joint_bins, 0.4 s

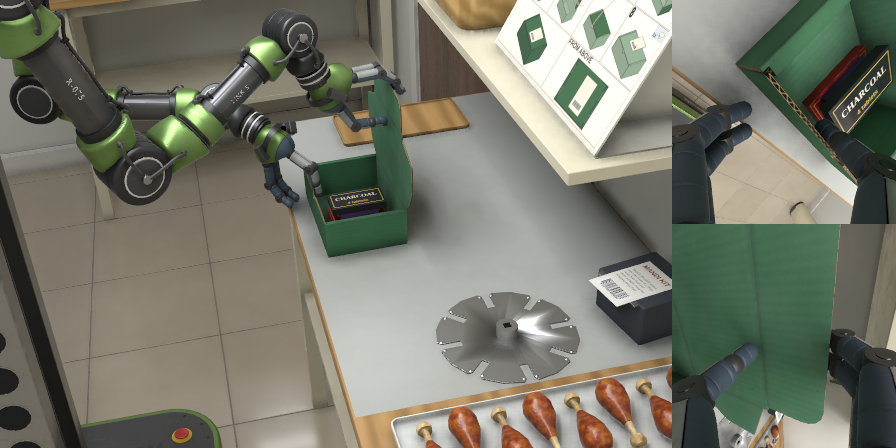R joints -25 14 105 -7 -98 14, 652 -13 245, 88 12 -46, 46 7 89, 49, tips 0 -34 145, 12 33 146, -12 33 147. L joints -13 -15 103 50 -32 118, 491 57 44, 40 -25 -88, 63 -62 47, 59, tips 0 38 145, 12 -38 147, -12 -38 147. Torso joints 747. Base. Camera 335 -1548 996, 11 84 -54, 98 -18 -7

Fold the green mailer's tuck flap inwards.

128 128 127 128 129 128 100 128 128 128 128 128 128 128 128 128 128 128 128 128 128 128 119 128 129 129 128 128 128 128 128 128 128 128 128 128
